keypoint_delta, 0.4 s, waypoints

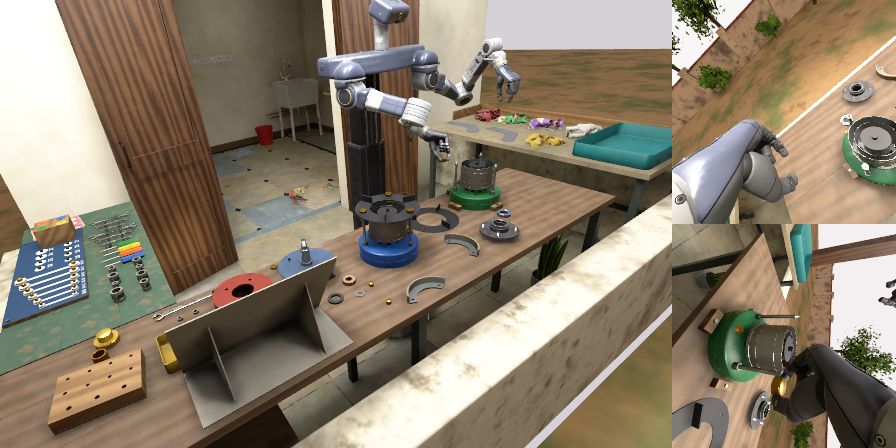R 429 571 1616, 16 72 -68, 97 1 23, 10, tips 15 30 124, 15 65 125, 7 45 63, -10 43 57, -22 42 51. L 713 359 1718, -1 100 0, -48 0 88, 16, tips 15 -25 124, 15 -68 126, 6 -44 75, -10 -40 66, -22 -39 60. Base. Camera 782, -4 47 88, 100 9 0

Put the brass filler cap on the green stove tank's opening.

R530556557551502513528501517t501512497i502488497r500500499l500500500 L500500500503500496498500504t500500500i500500500m500500500r500500500l500500500 B500500500
